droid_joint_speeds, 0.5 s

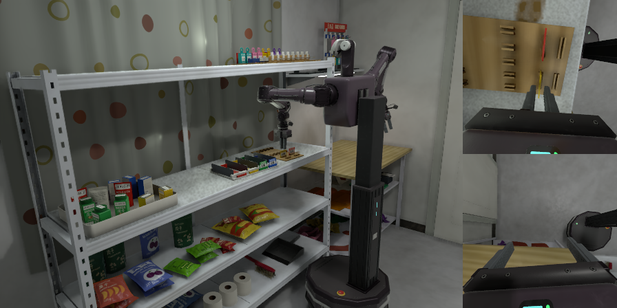R joints 9 137 -75 119 -37 14 78, 72 -591 126, -28 -9 -95, -20 98 -4, 110. L joints 94 33 -110 106 -72 -2 72, 432 118 77, 0 0 -100, -100 0 0, 16. Torso joints 937. Base. Camera -1055 1798 633, 74 -62 -26, -65 -76 -5

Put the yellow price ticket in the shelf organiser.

[0.00, 0.00, 0.00, 0.00, 0.00, 0.00, 0.00, 0.00, -0.11, -0.03, -0.05, -0.08, 0.09, -0.09, -0.05, 0.86, 0.000, 0.000, 0.000, 0.000]
